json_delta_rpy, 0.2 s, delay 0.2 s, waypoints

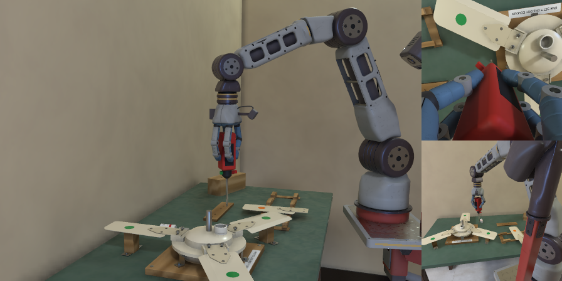R 792 192 1065, 0 -1 -100, 31 95 -1, 17, tips 19 -16 144, 18 17 145, -18 18 145, -18 -18 145. Base. Camera 702 1385 1264, 11 -99 -13, -99 -11 0

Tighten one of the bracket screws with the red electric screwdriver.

{"arm": {"position": {"x": -6.6, "y": 57.6, "z": -10.0}, "rotation": {"roll": 0.4, "pitch": 0.0, "yaw": 5.5}, "grip": 0.02, "thumb": {"thumb_x": -2.0, "thumb_y": 36.0, "thumb_z": -23.0}, "index": {"index_x": 2.0, "index_y": -52.0, "index_z": -43.0}, "middle": {"middle_x": 2.0, "middle_y": -52.0, "middle_z": -42.0}, "ring": {"ring_x": 2.0, "ring_y": 52.0, "ring_z": -42.0}}}
